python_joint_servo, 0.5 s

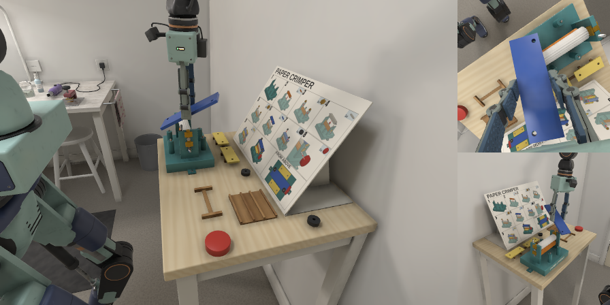R joints 3 13 19 125 2 41 32, 395 124 197, 1 10 -99, 30 95 10, 53. Torso joints 391. Base. Camera 329 -490 399, 25 84 -49, 96 -27 2
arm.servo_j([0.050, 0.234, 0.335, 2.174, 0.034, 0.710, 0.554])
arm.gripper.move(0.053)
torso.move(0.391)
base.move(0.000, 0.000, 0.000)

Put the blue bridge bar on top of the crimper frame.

arm.servo_j([0.135, 0.284, 0.357, 2.220, 0.560, 0.638, 1.003])
arm.gripper.move(0.043)
